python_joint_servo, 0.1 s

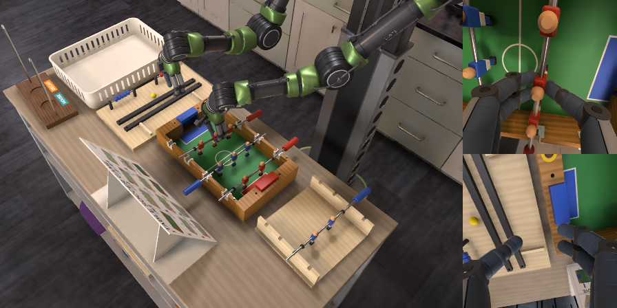R joints 12 20 88 -39 -101 -104, 566 -387 1056, 0 3 -100, 13 99 3, 43, tips 0 -30 145, 12 30 146, -12 29 147. L joints -36 35 48 30 -64 117, 552 -173 961, 0 10 -100, 0 -100 -10, 8, tips 0 12 144, 12 -12 147, -12 -13 147. Torso joints 814. Base. Camera 1171 553 2056, -43 -45 -78, -73 68 1
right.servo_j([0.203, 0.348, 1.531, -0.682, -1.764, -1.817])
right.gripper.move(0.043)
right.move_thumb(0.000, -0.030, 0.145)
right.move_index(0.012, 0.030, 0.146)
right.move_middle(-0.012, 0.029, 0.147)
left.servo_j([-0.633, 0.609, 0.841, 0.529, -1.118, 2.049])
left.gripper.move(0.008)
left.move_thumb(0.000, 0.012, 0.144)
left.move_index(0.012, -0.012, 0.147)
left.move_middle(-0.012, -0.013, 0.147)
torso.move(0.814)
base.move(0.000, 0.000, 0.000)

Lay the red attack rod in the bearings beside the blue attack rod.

right.move_index(0.012, 0.029, 0.146)
right.move_middle(-0.012, 0.029, 0.146)
left.servo_j([-0.634, 0.640, 0.789, 0.525, -1.119, 2.072])
left.gripper.move(0.000)
left.move_thumb(0.000, -0.010, 0.133)
left.move_index(0.012, 0.009, 0.137)
left.move_middle(-0.012, 0.009, 0.136)
